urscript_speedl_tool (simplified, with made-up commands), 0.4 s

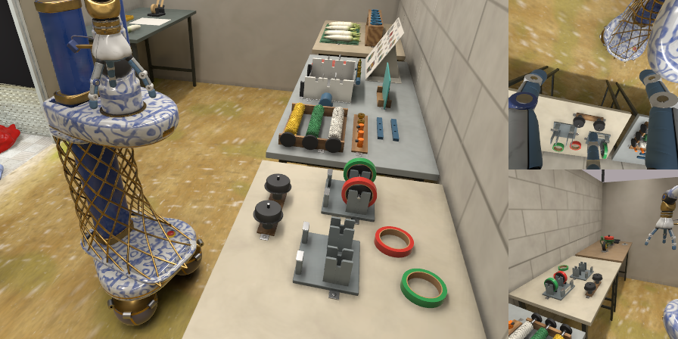R -338 361 916, 0 100 0, 51 0 86, 142, tips 0 -82 147, 71 41 147, -71 41 147. Base. Camera 1505, 0 54 84, 100 -1 0

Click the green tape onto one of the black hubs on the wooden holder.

speedl(in_tool([0.000, 0.000, 0.000, 0.00, 0.00, 0.00]), a=5)
rq_move(0)
set_thumb([0.000, 0.000, 0.000])
set_index([0.000, 0.000, 0.000])
set_middle([0.000, 0.000, 0.000])
set_base([0.130, -0.147, 0.119])
